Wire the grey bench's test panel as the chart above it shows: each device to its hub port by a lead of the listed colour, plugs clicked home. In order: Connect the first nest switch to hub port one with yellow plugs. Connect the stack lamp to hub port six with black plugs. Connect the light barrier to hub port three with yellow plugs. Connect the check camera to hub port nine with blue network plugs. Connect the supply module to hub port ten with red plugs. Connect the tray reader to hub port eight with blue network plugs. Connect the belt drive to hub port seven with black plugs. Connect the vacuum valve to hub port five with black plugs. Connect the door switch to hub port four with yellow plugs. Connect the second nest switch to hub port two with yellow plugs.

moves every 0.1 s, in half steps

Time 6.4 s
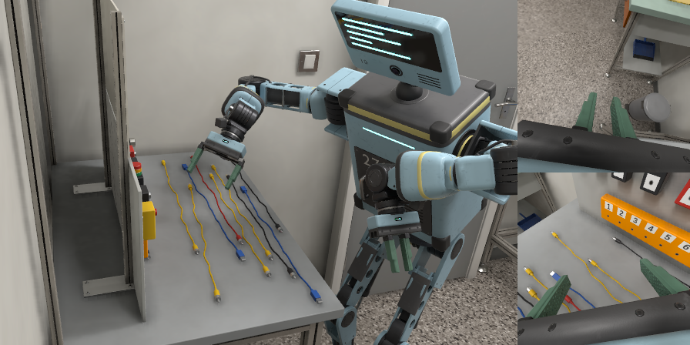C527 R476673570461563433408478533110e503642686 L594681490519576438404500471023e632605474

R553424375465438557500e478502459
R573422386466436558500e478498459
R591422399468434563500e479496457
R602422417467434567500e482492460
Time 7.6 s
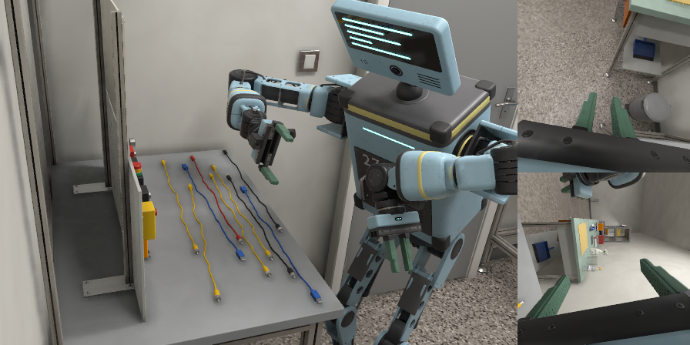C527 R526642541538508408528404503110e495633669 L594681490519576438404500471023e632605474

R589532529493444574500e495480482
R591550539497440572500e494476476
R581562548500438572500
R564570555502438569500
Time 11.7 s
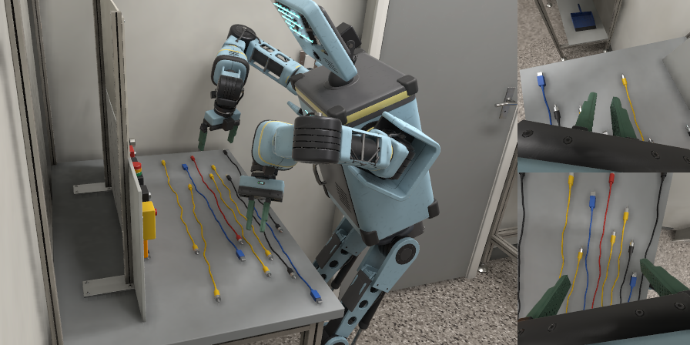C527 R476678645483597519575500566110e491605709 L509681524490576436401501516023e537605493

hold
hold
hold
hold
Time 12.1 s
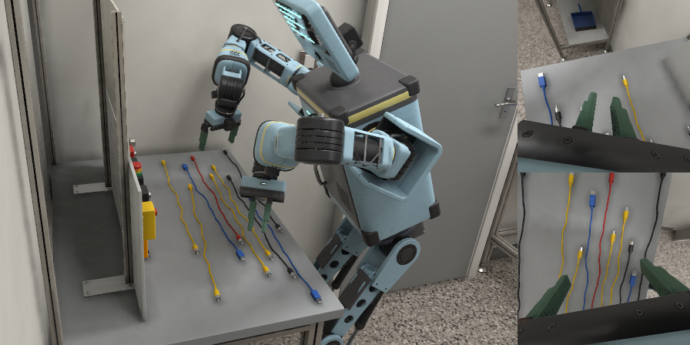C527 R476678644483597519575500566110e491605709 L510681523490576436401500516023e537605493

hold
hold
R486504513504504501500 L487504509500496500500
R467510528507508504500 L474508517500490500500
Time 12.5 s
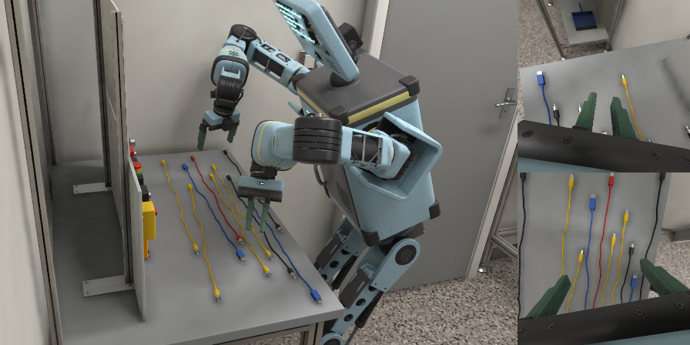C527 R474679646482596522577499564110e490606709 L508681524492577436401500513023e536606494

R451516540510510507500 L461512526500486500500
R440520549512512508500 L451516534500482500500
R424524561516516509500e498512506 L438520542500478500500
R413528570519520512500e496512501 L428522548500476500500
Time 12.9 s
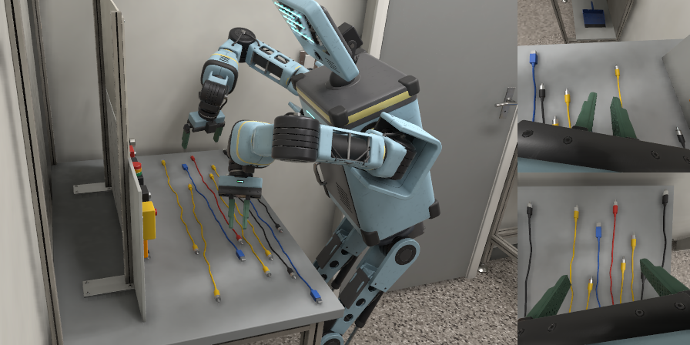C527 R462683657480593532582498557110e490609711 L498685531500576435400501500023e526609503

R405530576521520512500e490526499 L422524552500474500500
R404532578521520512460e485542500 L424526553501472502500
R412534574521520514460e484534491 L427530550501474502500
R422538567519518512460 L435538544500476500500
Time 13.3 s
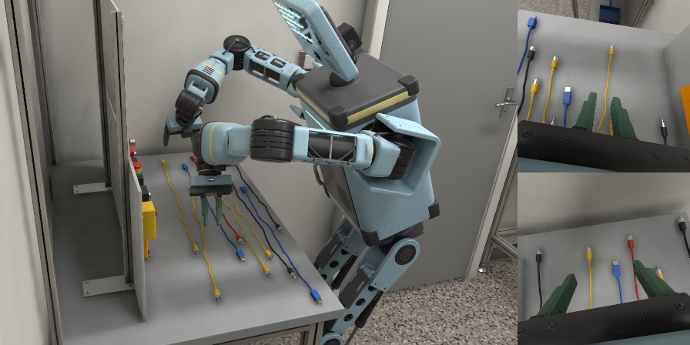C527 R439691676479583552591498541081e488615710 L480692544515576437403501477023e515618519

R435536552516514511460 L448536535500482500500
R449534539512512510460e485540487 L461532528499486502500
R467534526508508507463 L474532517499490502500
R481530515505504504500 L485530510499494502500
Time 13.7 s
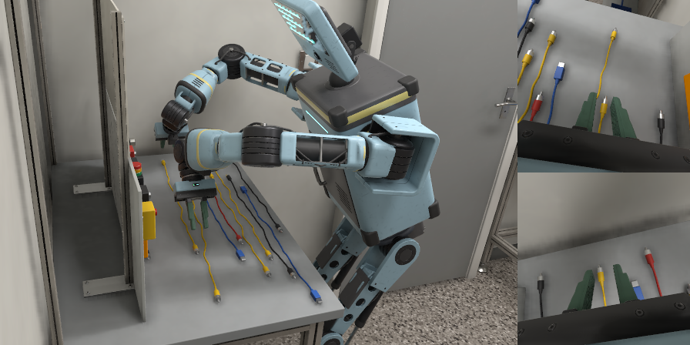C527 R430698683479578560594499534031e484623707 L473698549521576439405500468023e511627531

R493516504503502503500 L493518504
R498506499
L501500498502500501500
hold
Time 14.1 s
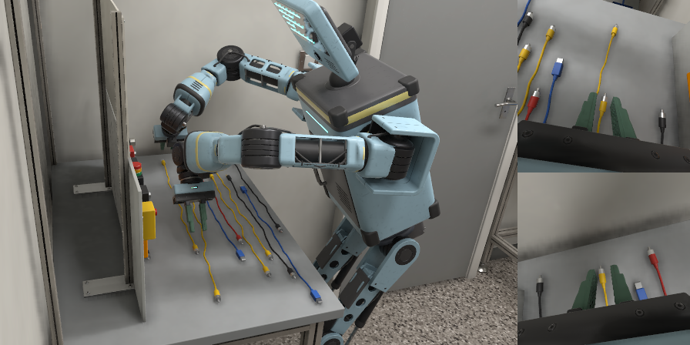C527 R429700684479576561594500533023e483624706 L472700549522577439406500466023e510629532

R500504500 L498504499
R492522498 L494522498500502500500
R484544497 L492542498500504500500
R484558497498502499500e488544484 L492552498500504500500
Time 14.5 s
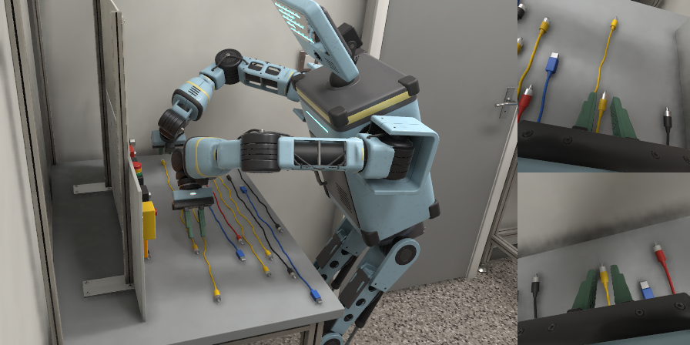C527 R427707684479576561594500533023e482627704 L471707549521577439405500468023e510632533

R488558497e493548490 L492552498500504500500
R494546500500500500500 L496542499
R498530499 L500528500
L502514499
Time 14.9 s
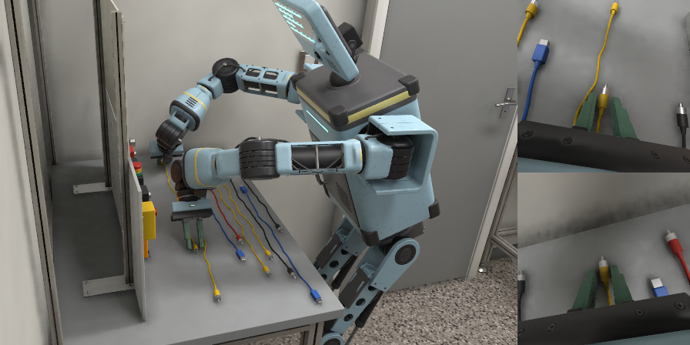C527 R426716683479577561595500532023e481634702 L470714549520577439405500469023e510638535

R500504500
R500500500
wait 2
R498504499
R498506499
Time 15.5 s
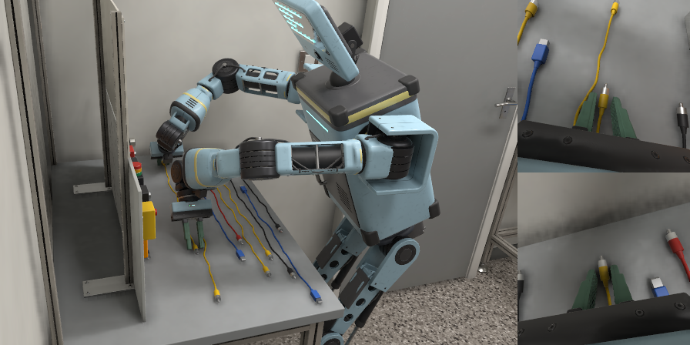C527 R426716684479577561595500532023e481635702 L470714549520577439405500469023e510638535

hold
hold
R499504504500500500477 L501502498500500500477
R498504508 L501502496
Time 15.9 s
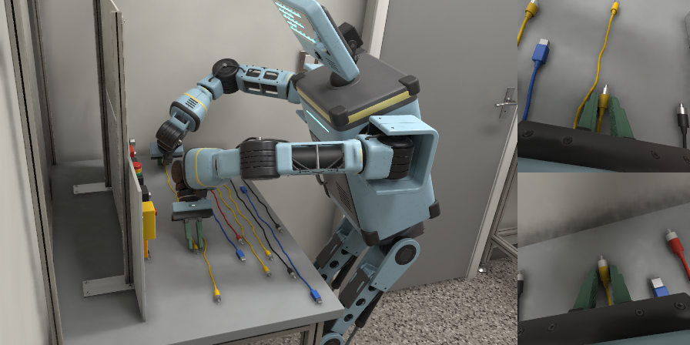C527 R426716684479576561595500532014e481635701 L470714549519577439405500470013e510638535

hold
L499502496
hold
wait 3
R498488501 L498486499
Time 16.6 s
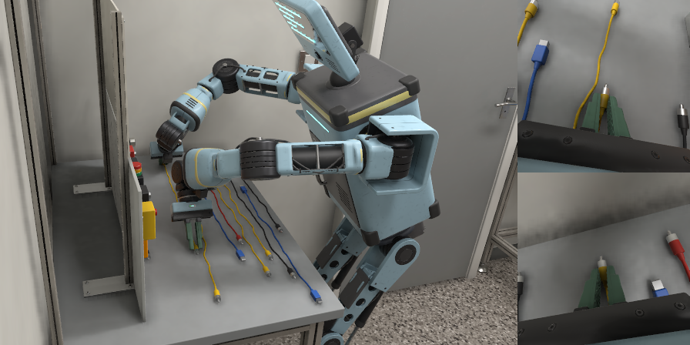C527 R426716684479577561595500532011e481635702 L471714548520577439405500470012e510638535

R498472499498498501500 L498470501500502500500
R500452494497494503500 L497452503500506500500
R505442491498488501500 L499442504500512500500
R506434481496484501500 L496432505500516500500
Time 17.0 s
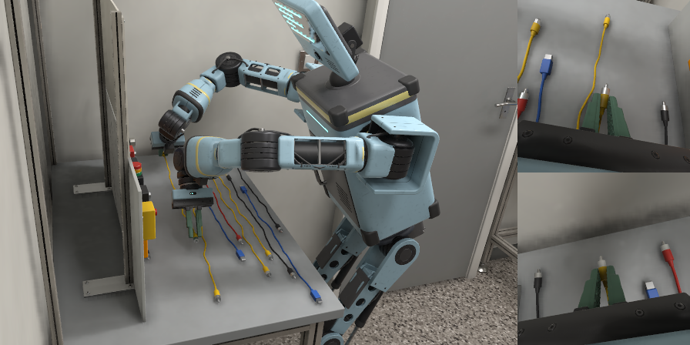C527 R426705683474578558592502539011e483630706 L470703549515577438403500476012e510631533

R509432469495480503500 L495428503500520500500
R514430452493476504500 L496426499498524499500
R520434439492472506500 L497426495498528499500
R526444424490470505500 L501432490500530500500
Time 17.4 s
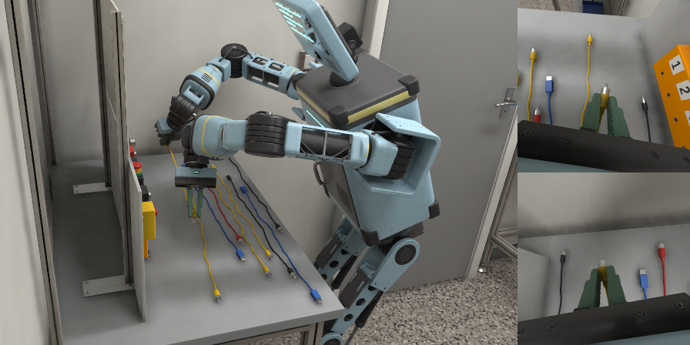C527 R429690671461579547583508556012e486623710 L469687548503576436400500495012e512619529

R532454411490468505500e500474492 L502442486500532500500
R537468396490468505500e491474474 L504456480499532502500e524452467
R541480387490468505500e483482458 L505466476498530501500
R545488382492470506500e479486450 L505470474500530500500
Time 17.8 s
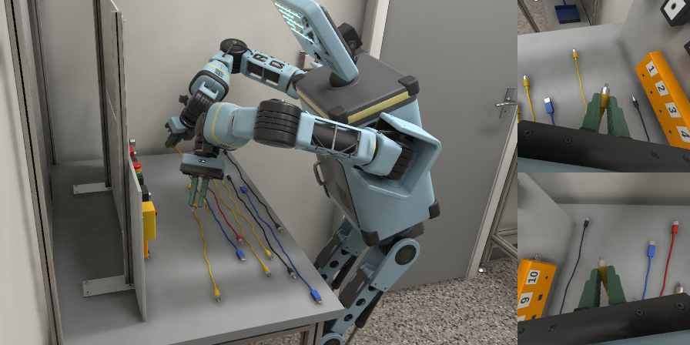C527 R438684648448580530567516573012e484617705 L470678544487576436402499519012e517609522

R547492380491470504500e478490441 L508474473500530500500
R546490378491470504500 L508472473500530500500
R548492379490470505500 L508476473498528499500
R548490379490470505500 L505472474499528502500
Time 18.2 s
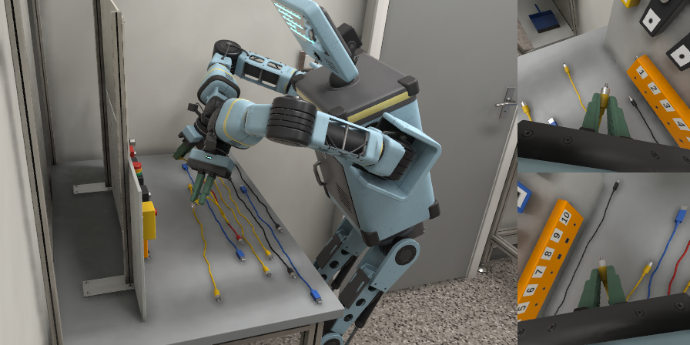C527 R448682620440580511548524585012e479616691 L472671538473576441409499541012e524603512

R547492380490468505500e486492425 L507474475500530500500
R548490379490468505500 L509474476500530500500
R548488379492470506500 L509474476499530502500
R548490379490470505500 L507474475499530502500
